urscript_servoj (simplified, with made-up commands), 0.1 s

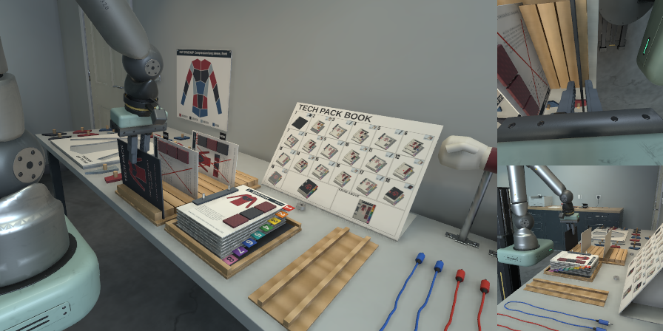R joints -38 -9 -24 144 17 39 -89, 301 116 134, 3 26 -97, -100 -1 -3, 15. Torso joints 503. Camera 12 -493 349, 71 62 -33, 68 -73 8
servoj([-0.6694, -0.1494, -0.4125, 2.5201, 0.2943, 0.6815, -1.5486])
rq_move(220)
set_torso([0.503])

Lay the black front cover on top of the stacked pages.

servoj([-0.6694, -0.1429, -0.4123, 2.5143, 0.2938, 0.6905, -1.5463])
rq_move(255)
